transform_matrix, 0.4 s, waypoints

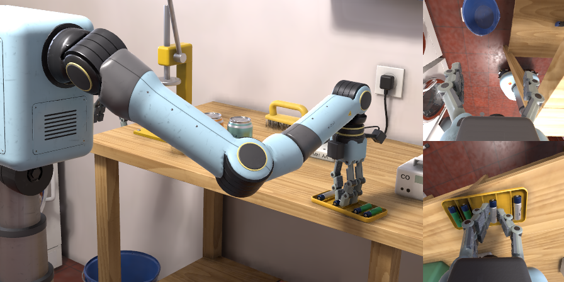R 453 -567 17, -1 -1 -100, 27 96 -1, 14. L 614 356 -28, 0 0 -100, 0 -100 0, 104. Camera -864 -1248 595, 74 60 -30, 63 -78 2
right matrix: -0.962 0.273 -0.006 0.453 0.273 0.962 -0.013 -0.567 0.003 -0.014 -1.000 0.017; gripper: 0.014
left matrix: 1.000 0.000 -0.001 0.614 0.000 -1.000 0.000 0.356 -0.001 0.000 -1.000 -0.028; gripper: 0.104

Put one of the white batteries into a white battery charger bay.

right matrix: -0.849 0.498 0.175 0.472 0.502 0.864 -0.024 -0.547 -0.163 0.067 -0.984 0.061; gripper: 0.008
left matrix: 1.000 0.000 0.000 0.614 0.000 -1.000 0.000 0.356 0.000 0.000 -1.000 -0.028
